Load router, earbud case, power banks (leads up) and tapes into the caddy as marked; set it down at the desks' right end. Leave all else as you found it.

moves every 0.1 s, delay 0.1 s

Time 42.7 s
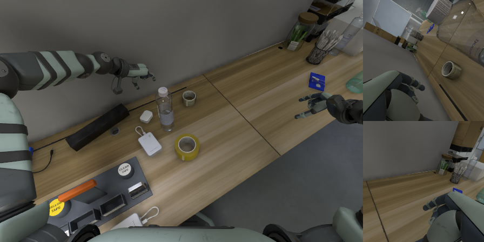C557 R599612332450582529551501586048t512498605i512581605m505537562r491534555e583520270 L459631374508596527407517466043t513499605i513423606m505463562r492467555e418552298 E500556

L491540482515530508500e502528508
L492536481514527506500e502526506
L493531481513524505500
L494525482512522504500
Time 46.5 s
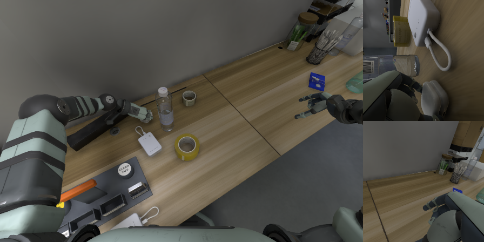C557 R599612332450582529551501586048t512498605i512581605m505537562r491534555e583519270 L455665363523582552408500540027t513488605i513434605m505463558r492467552e420579302 E500556

L499488498m500500497r500500498
L497476498i501513498r500500498
L494464497
L488454494500498500500m500500498r500500498
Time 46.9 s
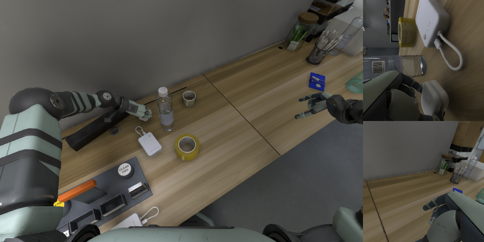C557 R599612332450582529551501586048t512498605i512581605m505537562r491534555e583519270 L454657363523582553408500540027t513488604i513434605m505463556r492467550e419570301 E500556

L482450491500494500500
L474452489500488500500
L467458486500484500500m500499498r500499499
L460464484500482500500
